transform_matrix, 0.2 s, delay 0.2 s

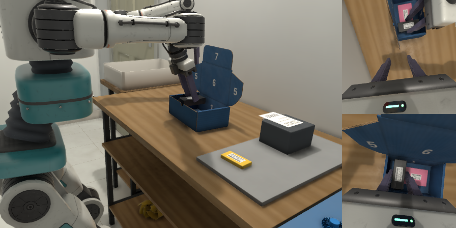R 555 53 859, 37 0 -93, 0 -100 0, 44. L 624 197 956, 0 -20 -98, -100 1 -1, 60. Base. Camera -17 -884 1189, 43 83 -35, 89 -45 3
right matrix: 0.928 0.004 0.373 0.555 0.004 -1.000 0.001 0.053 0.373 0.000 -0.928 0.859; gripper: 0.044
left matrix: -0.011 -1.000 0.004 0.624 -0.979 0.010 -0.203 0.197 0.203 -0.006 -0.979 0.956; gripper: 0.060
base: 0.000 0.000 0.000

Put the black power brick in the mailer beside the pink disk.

right matrix: 0.927 0.006 0.375 0.555 0.005 -1.000 0.003 0.054 0.375 -0.001 -0.927 0.816; gripper: 0.054
